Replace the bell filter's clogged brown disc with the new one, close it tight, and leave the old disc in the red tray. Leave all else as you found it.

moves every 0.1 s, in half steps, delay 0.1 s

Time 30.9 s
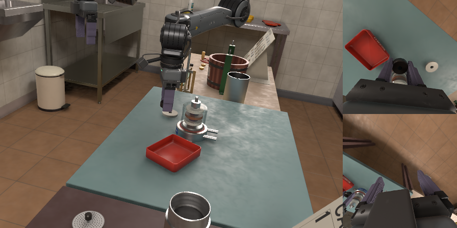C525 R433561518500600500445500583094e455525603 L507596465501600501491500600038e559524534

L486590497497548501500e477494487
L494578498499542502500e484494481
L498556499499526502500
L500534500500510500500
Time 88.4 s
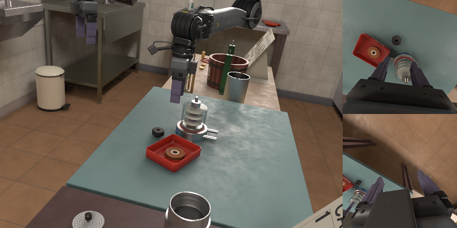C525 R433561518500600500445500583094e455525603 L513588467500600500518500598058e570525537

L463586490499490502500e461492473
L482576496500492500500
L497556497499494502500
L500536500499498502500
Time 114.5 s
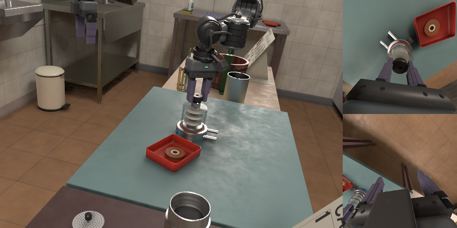C525 R433561518500600500445500583094e455525603 L531588473500600500404500473038e572525542

L503500499500560500500
L502500501500536500500e502502501
hold
hold
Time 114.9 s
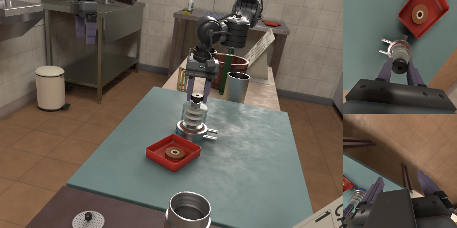C525 R433561518500600500445500583094e455524603 L531588473500600500400500508039e572525542

hold
L501500503500504500523
hold
hold
hold
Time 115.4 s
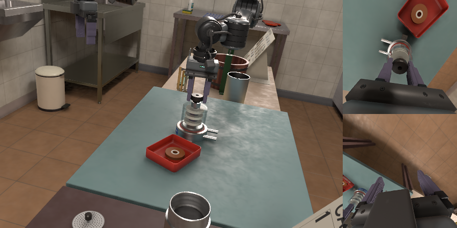C525 R433561518500600500445500583094e455525603 L531588473500600500400500509039e572525542

hold
hold
hold
hold
L500496500500480500518
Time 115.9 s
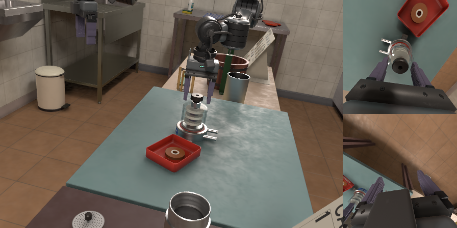C525 R433561518500600500445500583094e455525603 L531588473500600500401500510062e572525542

L501486498500442500500
L500480500500414500500
L499478502501400498500
L500476500501396498500
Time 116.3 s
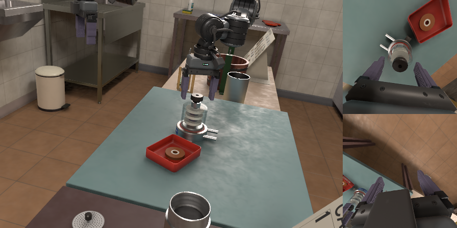C525 R433561518500600500445500583094e455525603 L531585473499600500404499472080e570525546

L500474500498400499500
L500466500498424499500
L500450500500464500500
L500446500
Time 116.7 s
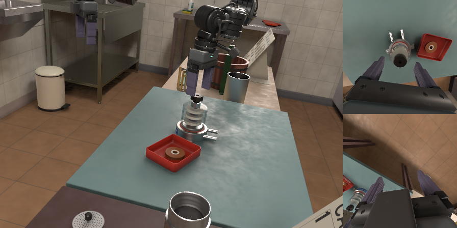C525 R433561518500600500445500583094e455525603 L532579473500600500446500416080e569524551

L500456500
L502472501
L500488500
hold
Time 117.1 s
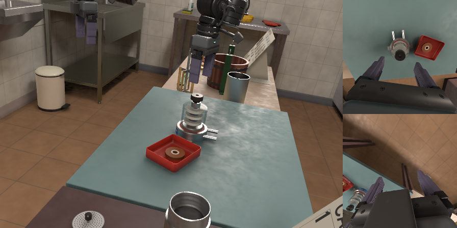C525 R433561518500600500445500583094e455525603 L532569473500600500449500414080e561523554

hold
hold
hold
hold
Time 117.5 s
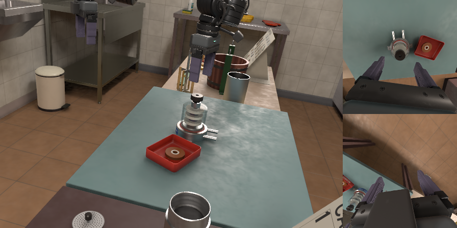C525 R433561518500600500445500583094e455525603 L531569473500600500449500414080e561523554

hold
hold
hold
hold
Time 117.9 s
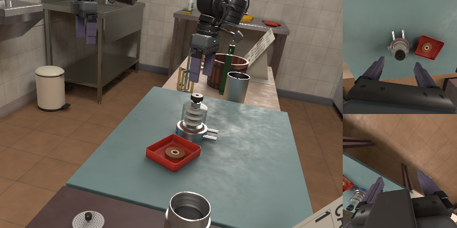C525 R433561518500600500445500583094e455525603 L531569473500600500448500414080e561523554

done
